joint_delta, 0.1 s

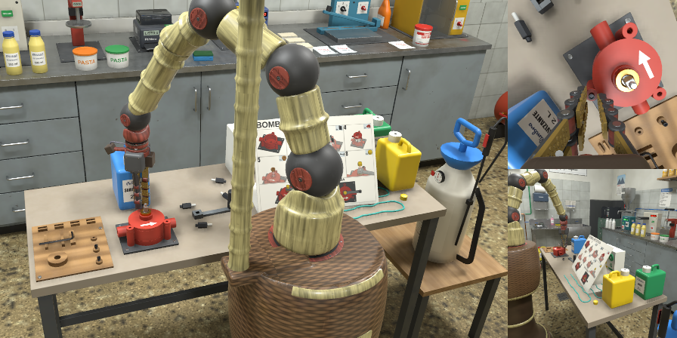R joints -36 20 39 88 0 33 153, 480 330 85, 0 0 -100, -90 44 0, 16. Torso joints 295. Base. Camera -930 528 1012, 81 -32 -50, -33 -94 6

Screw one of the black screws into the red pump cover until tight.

R500500500500500500440500 B500500500
